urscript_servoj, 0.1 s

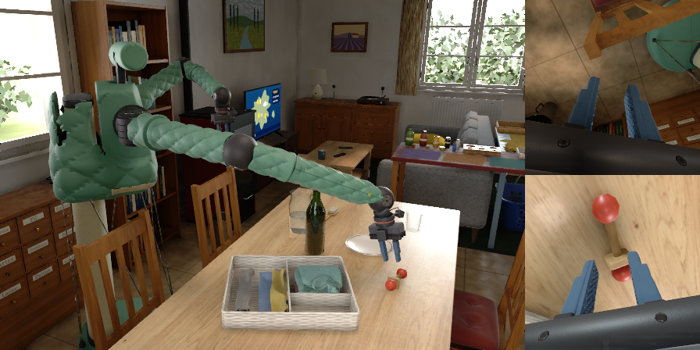R joints 92 63 -120 54 94 -58 -36, 831 -905 93, 13 -24 -96, 47 -84 28, 34. L joints 117 44 -111 133 103 -76 4, 541 114 332, 0 0 -100, -99 -17 0, 29. Torso joints 700. Base. Camera -78 -1997 811, 35 89 -30, 93 -37 0
servoj([1.6121, 1.1014, -2.0874, 0.9355, 1.6432, -1.0150, -0.6312]) # right
rq_move(176) # right
servoj([2.0466, 0.7766, -1.9372, 2.3274, 1.7991, -1.3310, 0.0641]) # left
rq_move(187) # left
set_torso([0.700])
set_base([0.000, 0.000, 0.0000])

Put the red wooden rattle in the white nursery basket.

servoj([1.5968, 1.0941, -2.0817, 0.9193, 1.6519, -1.0072, -0.6446]) # right
set_base([0.000, 0.000, 0.0001])
